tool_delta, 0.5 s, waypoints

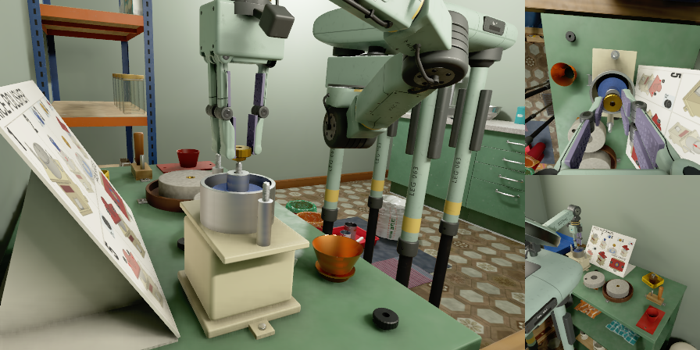R -25 72 427, 0 100 0, -86 0 -50, 28. Base. Camera 1135, 1 26 97, 100 -5 0

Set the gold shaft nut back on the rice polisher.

R500500511500500504490 B500500500
